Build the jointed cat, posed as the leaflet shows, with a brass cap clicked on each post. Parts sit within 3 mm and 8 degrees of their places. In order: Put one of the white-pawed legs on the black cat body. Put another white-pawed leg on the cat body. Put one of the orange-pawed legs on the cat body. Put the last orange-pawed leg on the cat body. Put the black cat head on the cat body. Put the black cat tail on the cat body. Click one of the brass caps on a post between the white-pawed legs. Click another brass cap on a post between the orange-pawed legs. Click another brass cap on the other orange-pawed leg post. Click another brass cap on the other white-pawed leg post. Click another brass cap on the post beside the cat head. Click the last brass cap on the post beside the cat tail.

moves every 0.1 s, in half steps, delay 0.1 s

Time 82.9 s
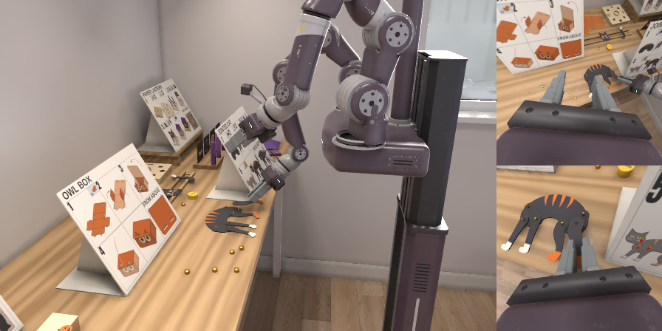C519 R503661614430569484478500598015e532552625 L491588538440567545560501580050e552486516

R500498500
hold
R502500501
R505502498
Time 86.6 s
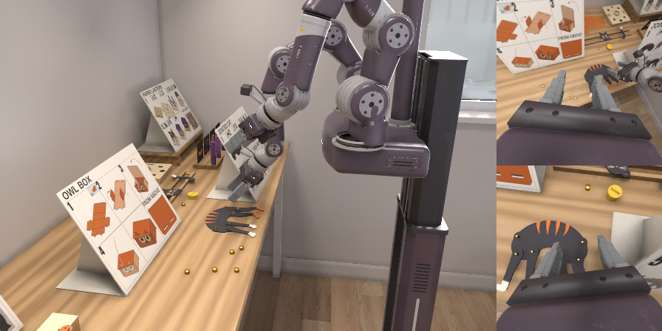C519 R482654611438578509496484599067e526540606 L491588537440567545560501580050e552486516

R397486474484526486500
R409490476479522488500
R431494479477514492500
R457494489482508496500
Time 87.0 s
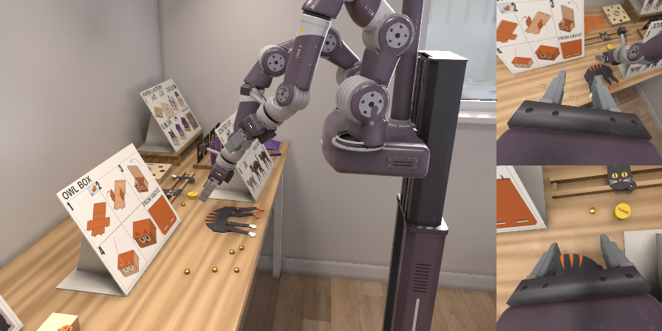C519 R460652606449585513513493599076e518539602 L491588537440567545560501580050e553486516

R482496496
hold
hold
hold
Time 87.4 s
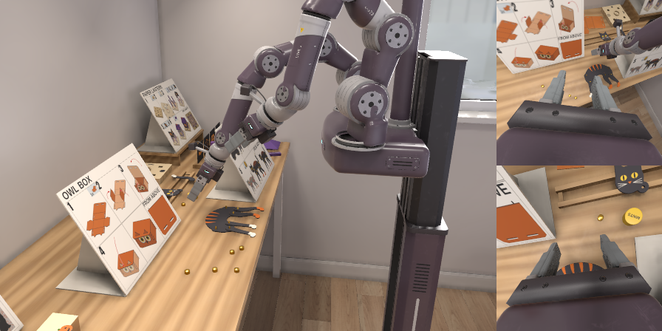C519 R454652604451587508517500599076e516540603 L491588537440567545560501580050e553486516

hold
hold
R503498503
R503498503
hold
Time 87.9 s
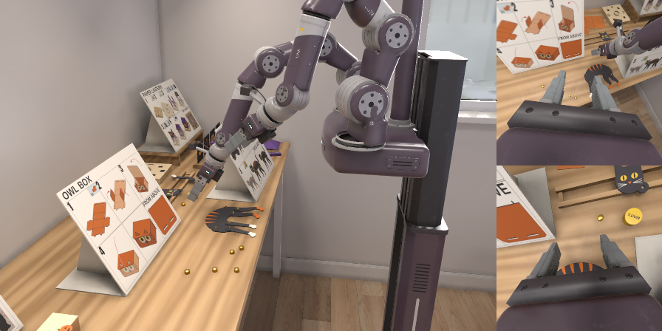C519 R454652604451587508517500599076e516540603 L491588537440567545560501580050e552486516

hold
B503499500
B514497500
B528493500
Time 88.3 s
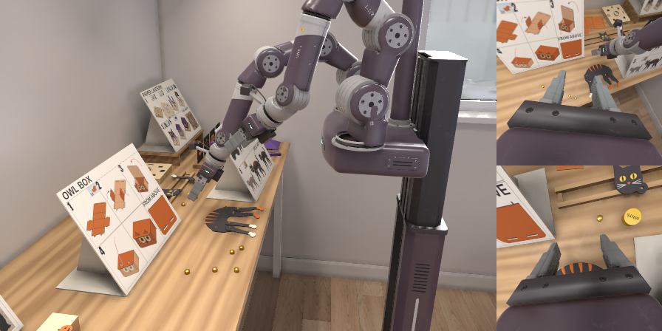C519 R454652605450586508517500599076e516540603 L490588537440567545560501580050e552486516

B542490500
B551487500
B555486500
B555487500
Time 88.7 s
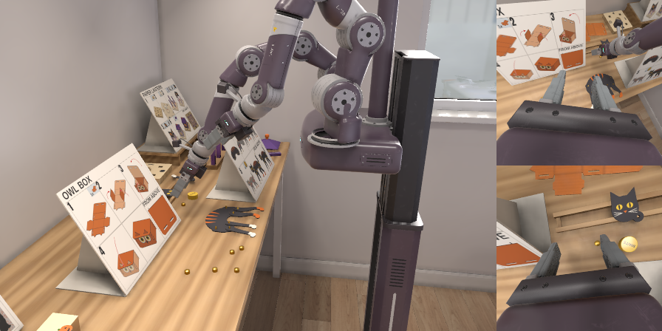C519 R437652613451587508517500599076e501540610 L473588545440567545560500580050e537486523

B550488500
B540490500
B526494500
hold
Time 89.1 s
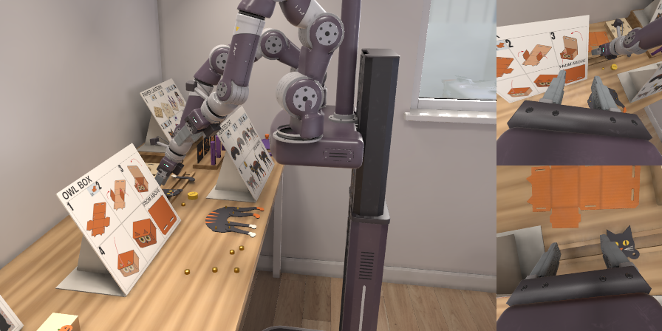C519 R418652621451587508517500599076e482540618 L454588554441567545560500580050e518486531

hold
hold
R505496515 B501500500
R499500538
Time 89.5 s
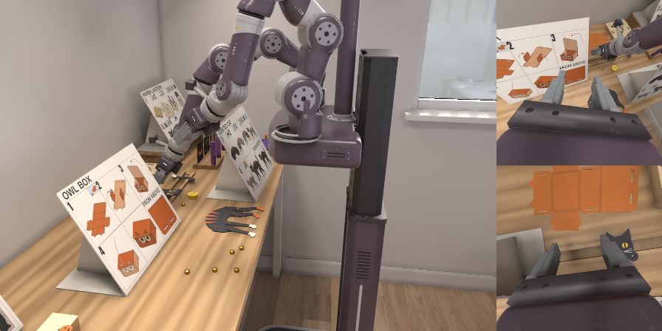C519 R418651621450586508517500599076e479540619 L455587553440566545560501580050e516486532

R504504561500500500500
R514506573
R524508576e536522549 Le498500499
R525510573e541530545 Le496500499
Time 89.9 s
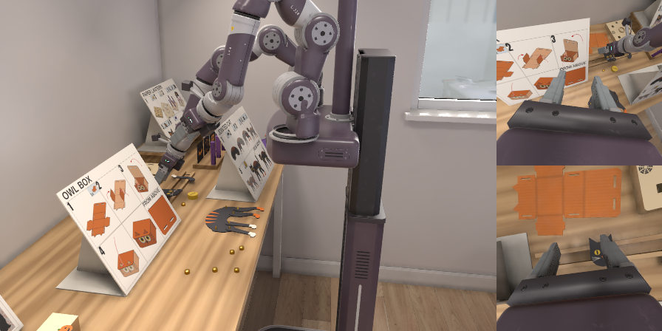C519 R419653634451587508517500599076e482541627 L453588554441567545560500580050e515486532

R518518549
R508524524
R504518508e509522503 Le496500499
Re505508498
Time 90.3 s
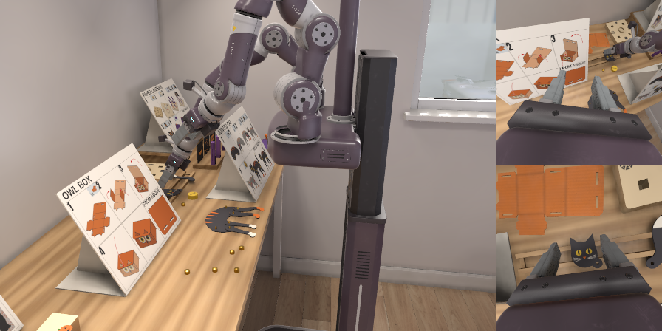C519 R422657643450586508517500599076e488548633 L453588554440567545560501580050e514486532

hold
hold
hold
R502498501
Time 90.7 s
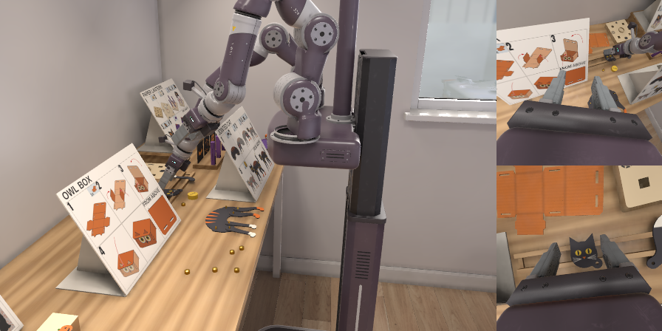C519 R422657643450586508517500599076e489549633 L453588554440567545560501580050e514485532

R501506503
R498520506e499524502 Le498500499
R498526506
R498524506
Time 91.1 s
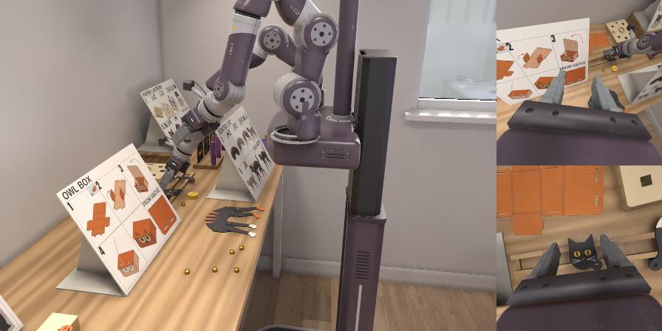C519 R422660643451587508517500599076e489551634 L453588554440567545560501580050e514485532

R499516504
R499512502
R500506500502500501490e498508499
R503504499
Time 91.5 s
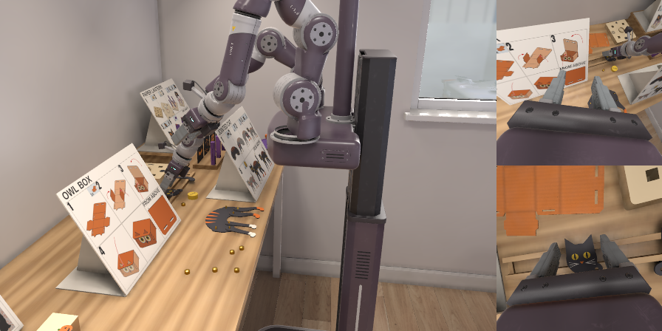C519 R421664644450586508517500599076e489556634 L453588554440567545560501580050e514485532

R503502499
R502502501
R502502501
R502502501
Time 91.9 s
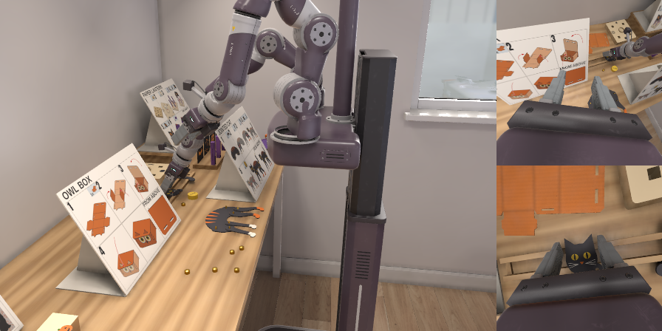C519 R421665644450586509517499599066e489556634 L453588554440567545560501580050e514485532

R503502499
hold
hold
R502498501500500500460
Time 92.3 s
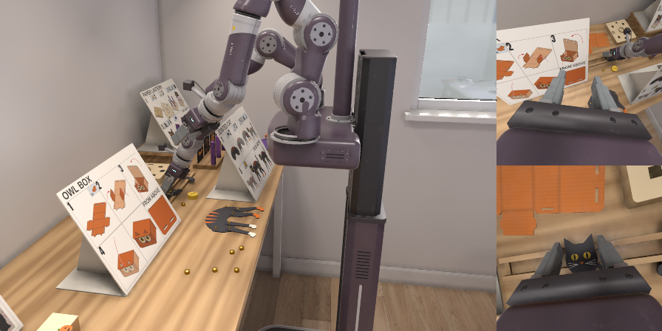C519 R421665644450586509517499599066e489557634 L453588554440567545560501580050e514485532

R502498501500500500460
R502498501500500500460
R502498501500500500490
R502498501500500500490
R502500501500500500490
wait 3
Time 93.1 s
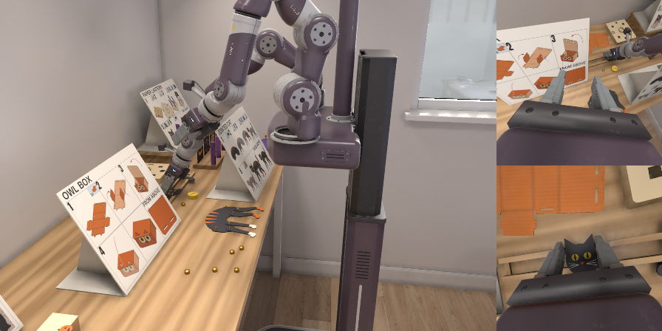C519 R421665644451587509517499599058e488557634 L453588554440567545560501580050e514485532

hold
R503474499
R503446499
R503414497 Le506500500
R508402490
R525418460
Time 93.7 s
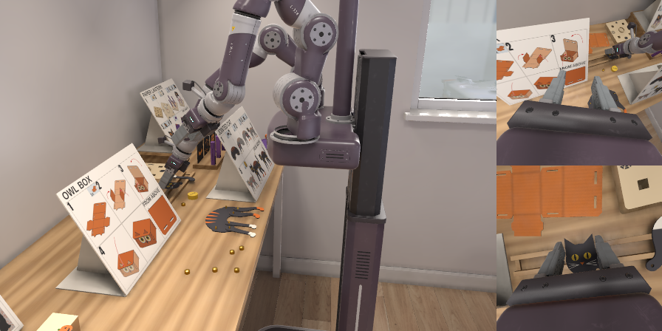C519 R421652643450586509517499599058e490542633 L453588554440567545560501580050e515486532

R542448426
R551480406
R553502400
R555514399498500499500
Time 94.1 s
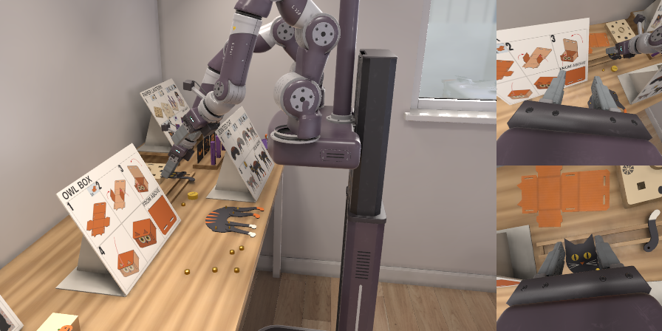C519 R428643631450586509517499599058e492533626 L453588554440567545560501580050e515486532

R555518399
R555520399
R555522399
R555522401
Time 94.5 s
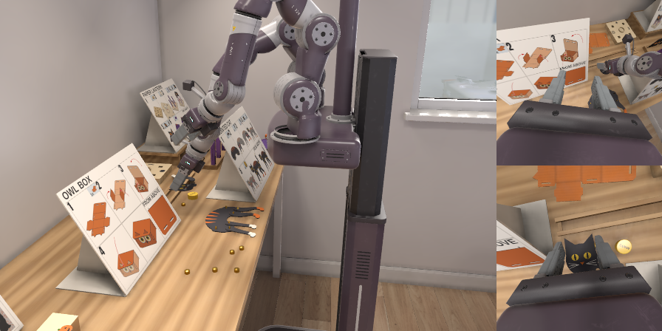C519 R439647609450586509517499598058e495533611 L453588554440567545560501580050e515486532

R555524401
R555524401
R555526401498498499500
R552530404
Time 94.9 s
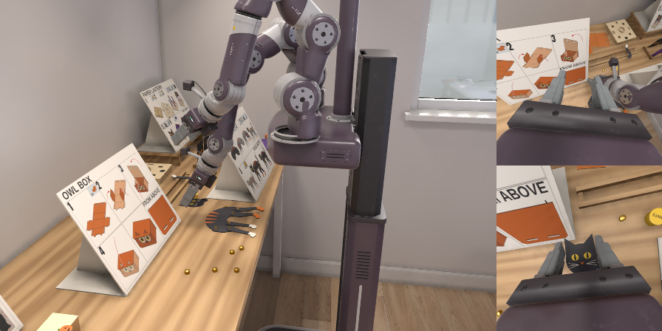C519 R451653589450586510517499598058e500537595 L453588554440567545560501580050e515486532

R550534409
R536536436
R520536467
R507522487
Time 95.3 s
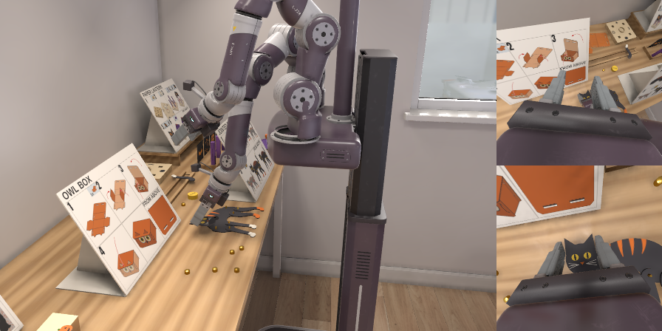C519 R460660571450586510517499599058e505544581 L453588554440567545560501580050e515486532

R501508496
hold
hold
R501500504
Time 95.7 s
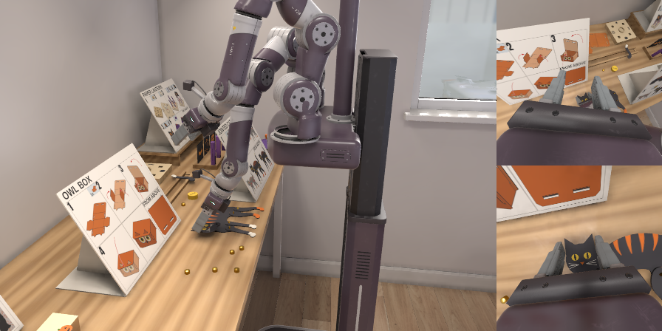C519 R461663569451586509517500599058e505547580 L453588554440567545560501580050e515486532

R497502508
R497504508
R498504506
R501504504
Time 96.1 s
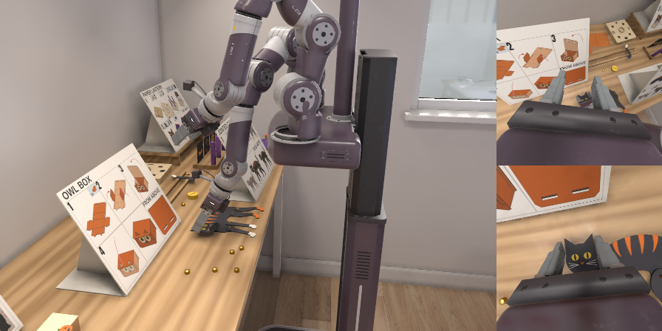C519 R460664570451587509516500599058e505547581 L453588554440567545560500580050e515486532

R501506503
R502506501
R502506501
R501506503
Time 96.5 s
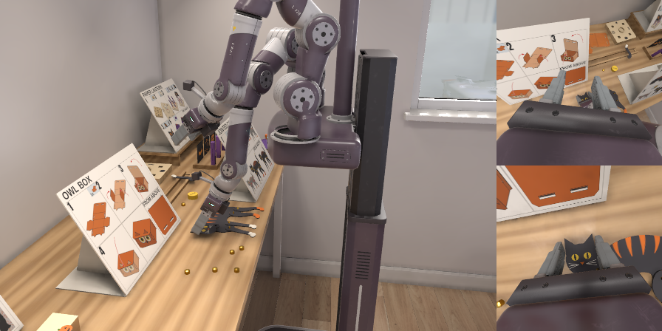C519 R460665570451586509517500599058e505549581 L453588554440567545560500580050e515486532

R501506503
R502506501
R502504501
hold
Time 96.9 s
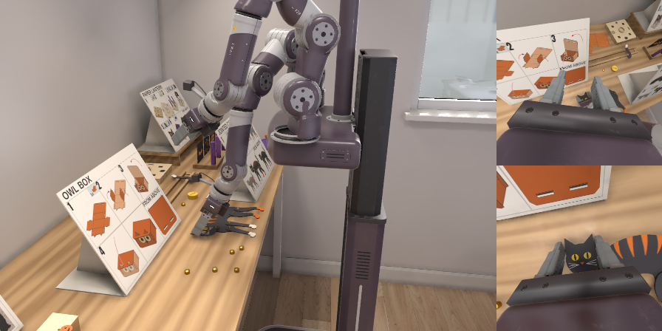C519 R460667570451587509517500599058e505550581 L453588554440567545560500580050e515486532

hold
R501498503500500500510 L499498485500504500500
R501496503500500500508 L495498462500508500500e469496474
R500478500 L488498438500514500500
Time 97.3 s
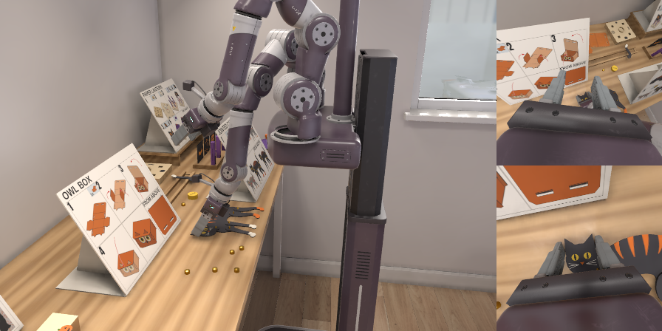C519 R460667570451586509516500599068e505551581 L453588553441567545561500579050e514486532

R499456496 L484498420500518500500
R498434482 L486500410500520500500
R496420464500500500470 L486498408498520499500
R494416447 L486498410498520499500
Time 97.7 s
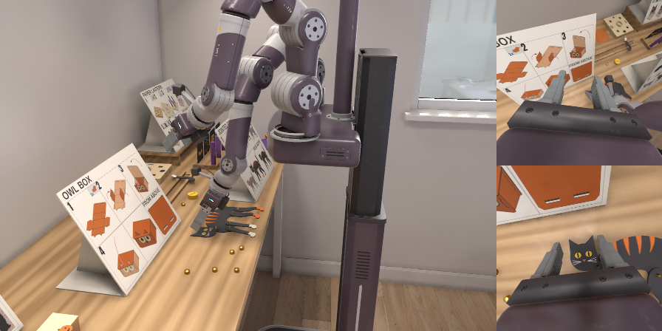C519 R460659569451587508516500599066e505543581 L450588537447566553570500571050e506486520

R491418437 L488498415498520499500
R489422436 L490500433498516499500
R490426439 L493500453498510499500
R492440450 L497498478
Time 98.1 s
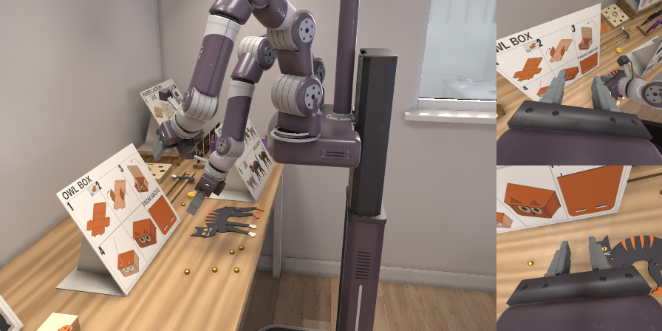C519 R458642556450586508516500599036e507529575 L448588519455567559580500561050e501490508

R495456466
R499478485
R501492496
hold
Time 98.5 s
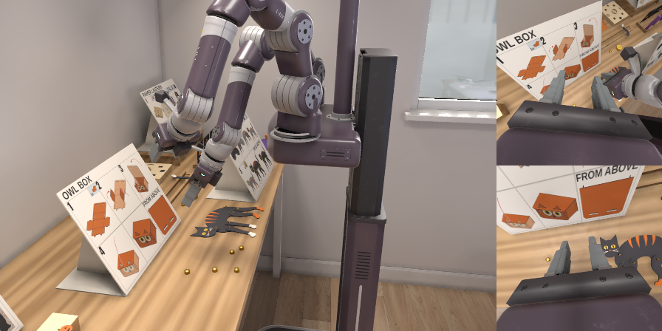C519 R456633548451587509517499599036e508524573 L447588516456567560581500559050e500490506

hold
hold
B508495500
B522488500
B535482500
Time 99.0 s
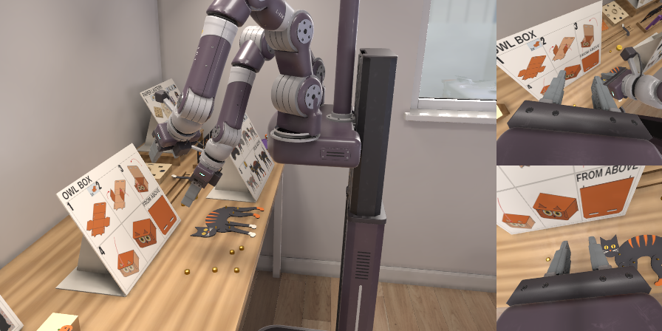C519 R456633548450586509517499599036e507524574 L447588516456567560580500559050e499490507

B541480500
B539480500
B529485500
B514492500
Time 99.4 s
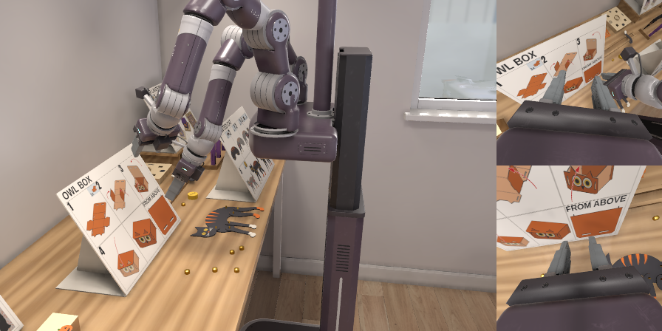C519 R440633560451587509517500599036e493524584 L431588528456568559581500559050e485490518

hold
hold
hold
hold
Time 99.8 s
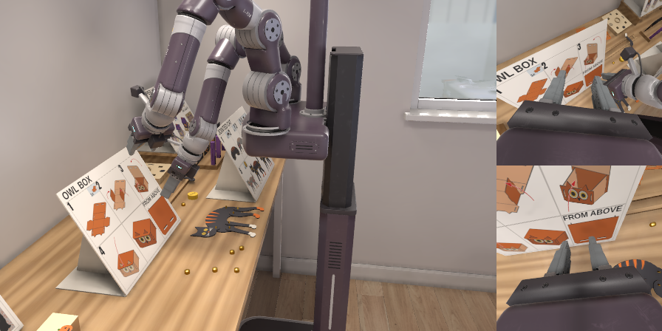C519 R439632561450586509516499599036e491524586 L431587529456567560580500559050e483490520

hold
hold
hold
hold
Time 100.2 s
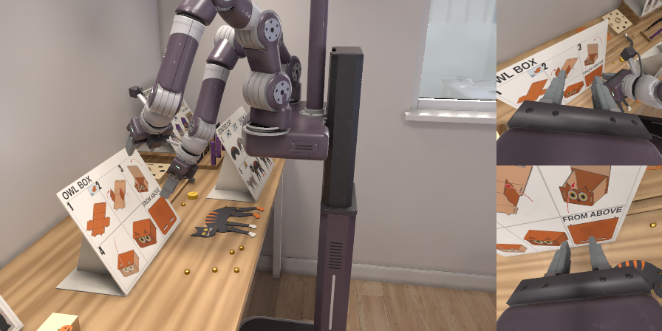C519 R438633562451587509517500599036e490524587 L429588530456567559580500559050e482490520

hold
hold
R499498515500490500500
R496498528500478500500
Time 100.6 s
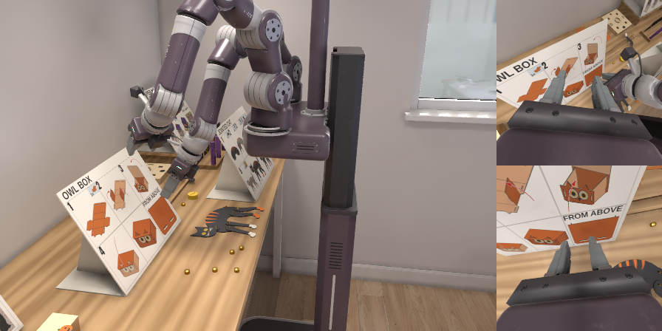C519 R438633562451587509517499599036e490524587 L430588529456567560580500559050e482490520

R497500539499470497500
R500500542499466497500
R499500544501464498500
R498498546501462496500
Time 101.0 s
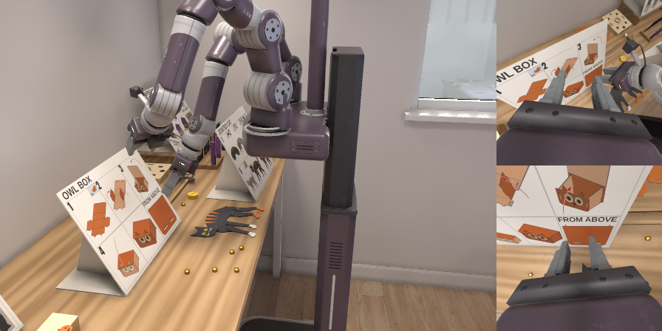C519 R437633568451587499497500600036e489521594 L429588530456567560581500559050e482490520

R498498548501462496500
R498500548501462498500
R500502547501462498500
R500504547501460498500
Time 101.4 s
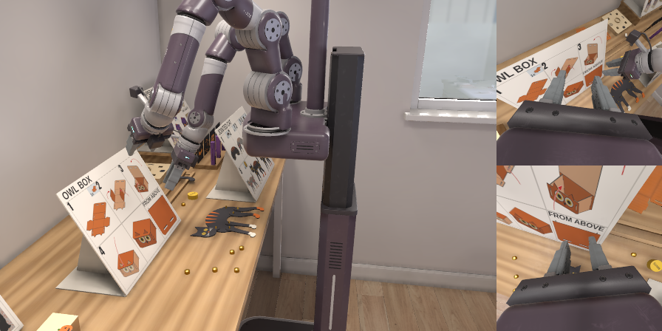C519 R437633578455588486469499595036e489521607 L429588529456567560581500559050e482490520

R500506549501462496500
R501506551503462497500e523528561 Le498500499
R501506549503462499500e505516546
R500506547501462498500e489506536
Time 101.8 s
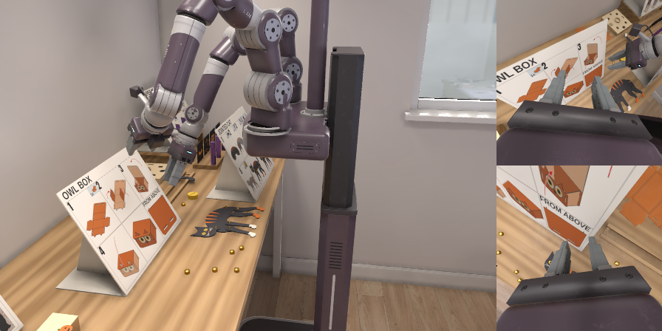C519 R436634588463589475444499583036e494526621 L429588530456567560581500559050e482490520

R498506546501462498500e480502533
R500508549503460499500e474502531
R500508549503460499500e471502528
R500508549503462499500e466502528
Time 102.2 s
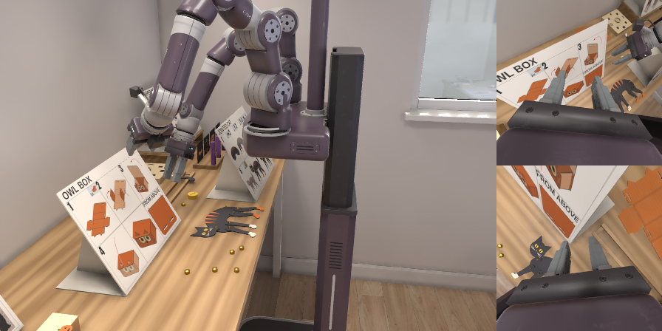C519 R436636597473590467423500564036e491527629 L429588529456567560580500559050e482490520

R501510549503462499500e463500527 Le499498497
R501510551504462499500
R501510551504462499500
R501508551503462499500
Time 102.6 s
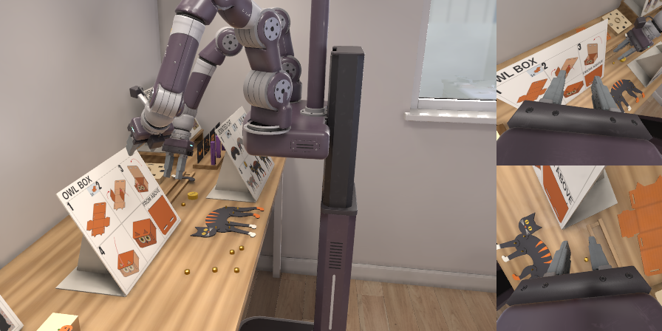C519 R436638608484591462408500539036e483527635 L429588529456567560580500559050e482490519

R501508551503462499500
R501508551504462501500
R501510551504462501500
R501510551504464499500
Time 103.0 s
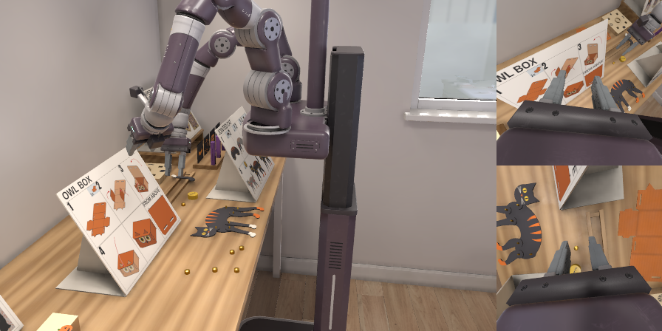C519 R436640618495592461401500512036e478530641 L429588530456567560580500559050e482490520

R501510551504464499500
R501510551504462501500
R501510551504462501500
R501510551504462501500
